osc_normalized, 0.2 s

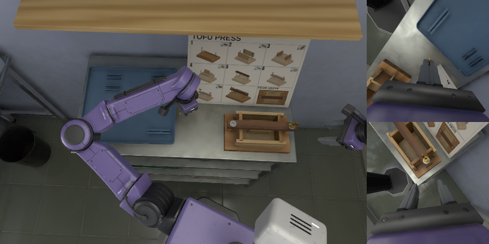R 517 -147 190, 7 43 -90, 100 -6 5, 48. L 404 317 136, 0 2 -100, 54 84 1, 3. Base. Camera 64 145 1048, 31 16 -94, 44 -90 -1

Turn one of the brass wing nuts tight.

[0.020, 0.170, -0.033, -0.207, 0.012, 0.102, -0.02, 0.062, -0.280, 0.056, 0.001, 0.000, -0.063, 1.00, 0.000, 0.000, 0.000]
